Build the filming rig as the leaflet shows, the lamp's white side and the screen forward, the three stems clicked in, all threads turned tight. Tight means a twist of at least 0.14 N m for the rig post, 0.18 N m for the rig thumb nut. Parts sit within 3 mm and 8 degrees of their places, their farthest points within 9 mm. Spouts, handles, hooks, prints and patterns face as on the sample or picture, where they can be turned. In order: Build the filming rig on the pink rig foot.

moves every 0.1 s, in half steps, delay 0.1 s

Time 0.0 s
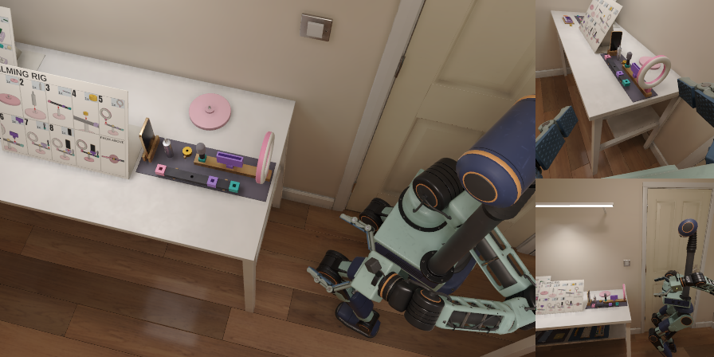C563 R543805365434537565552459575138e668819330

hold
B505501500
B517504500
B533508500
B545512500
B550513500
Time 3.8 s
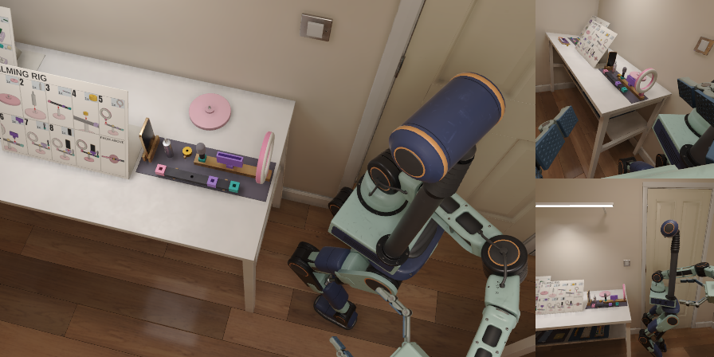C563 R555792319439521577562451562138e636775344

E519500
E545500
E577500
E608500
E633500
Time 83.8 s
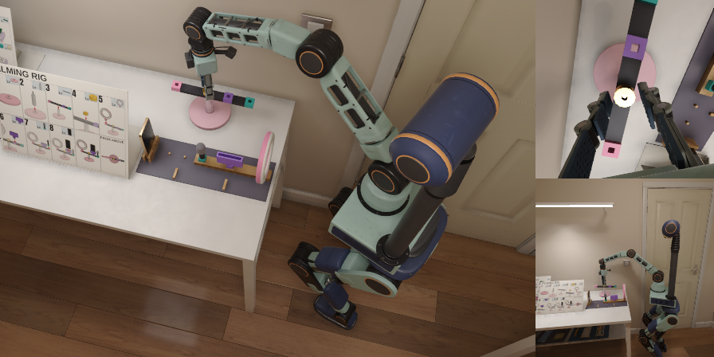C563 R461838505497600502539503408042e538750463

R500498500500388500500
R500500500500388500500
R500502500500390500500
R502500499500388500500
R500500500500388500500
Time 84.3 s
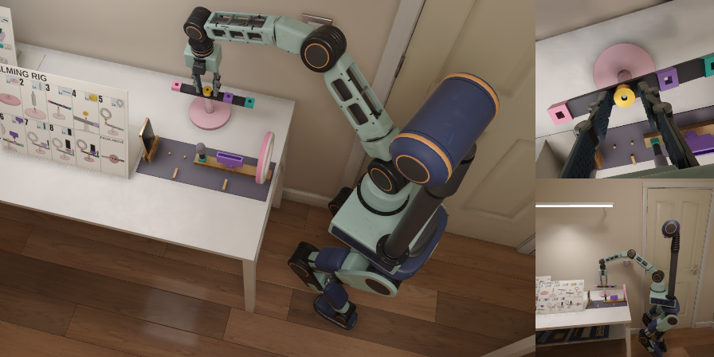C563 R461838505498600502599503488042e541752468

R500500500500390500500
R500500500500388500500
R500500500500390500500
R500500500500414500473
R500502500500458500500
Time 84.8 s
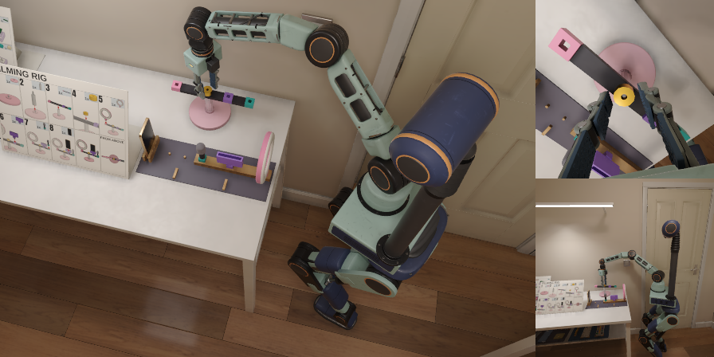C563 R461838505498600502557499582042e543755474

hold
hold
hold
hold
R501500502500526500500
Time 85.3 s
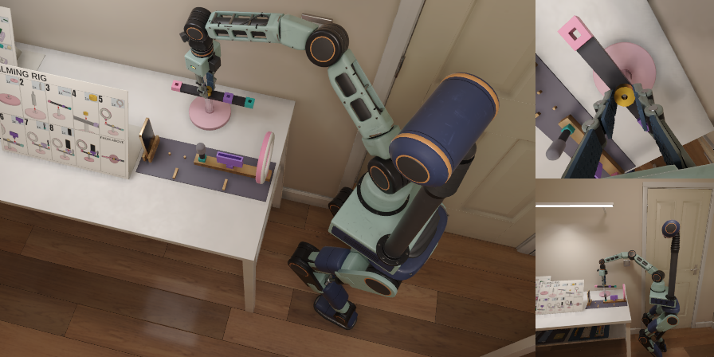C563 R461838505498600502553499585027e544755474

R500500500500570500500
R500500500500600500500
R501500502500612500500
R501500502500612500500e494492487
R501500502500610500500
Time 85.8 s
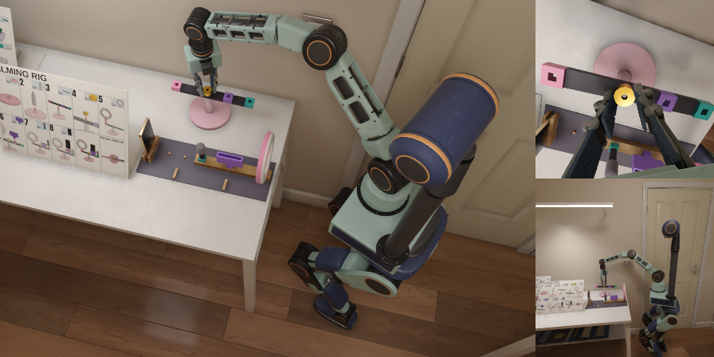C563 R461838504498600502599502515027e542752470

R501500502500612500500
R501500502500612500500
R501500502500614500500
R501500502500612500500
R501500502500612500500
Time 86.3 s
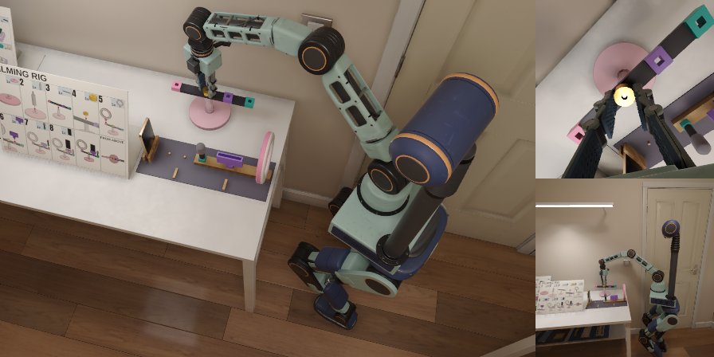C563 R461838504497600502570503428027e539751466

R503500500500612500500
R503500500500612500500
R503500500500612500500
R503500500500614500500
R503500500500612500500
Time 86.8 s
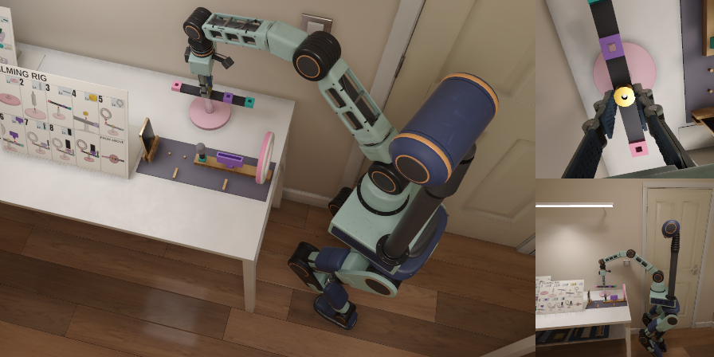C563 R461838505497600502472501404027e536749460

R502500499499612498500
R502500499499610498500
R502500499500612500500
R502500499500612500500
R502500499500612500500
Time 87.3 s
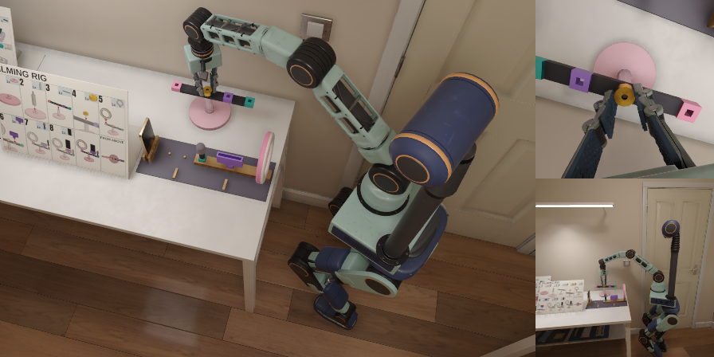C563 R461838505497600502403498476027e533749455

R500500497500612500500
R500500497498610501500
R500500497498610501500
R499500498500612500500
R499500498500612500500
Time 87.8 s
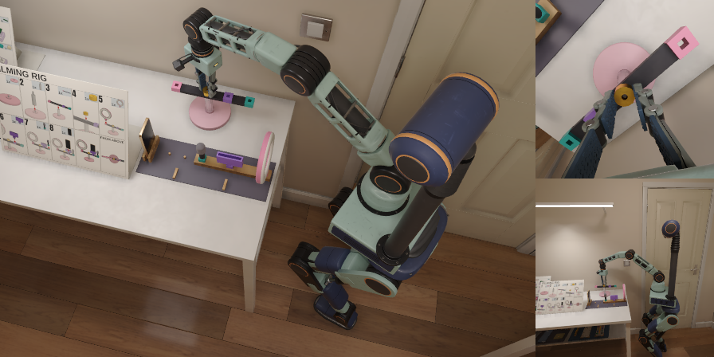C563 R461838505498600502439497579027e528750449

R499500498500610500500
R499500498500612500500
R499500498498612501500
R499500498498612501500
R499500498500588500500
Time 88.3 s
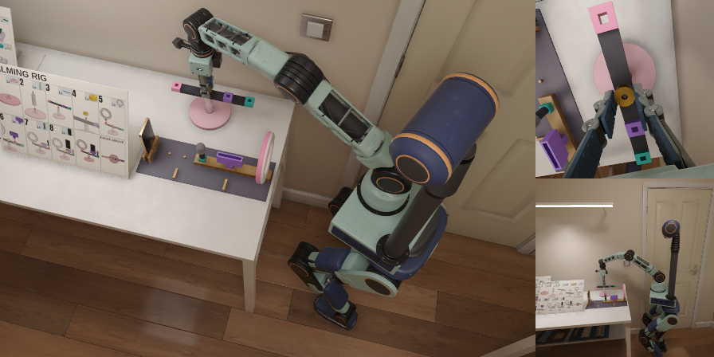C563 R462838504498600502529499596027e525751444

R500500500500542500500
hold
hold
R498500501500500500515
hold
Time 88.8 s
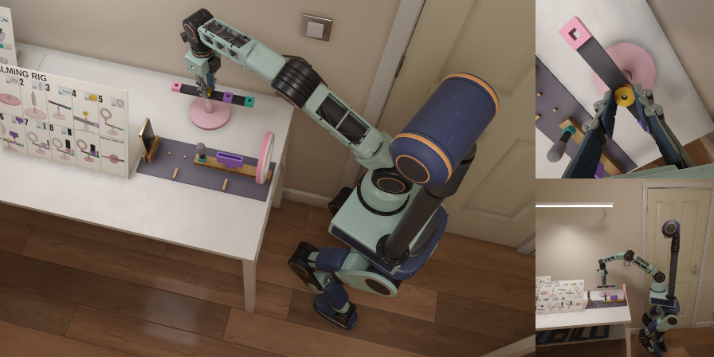C563 R461838504498600502555500584030e523752443

R500500500
hold
R501500502500492500500
R501500502500454500500
R500500500500412500500
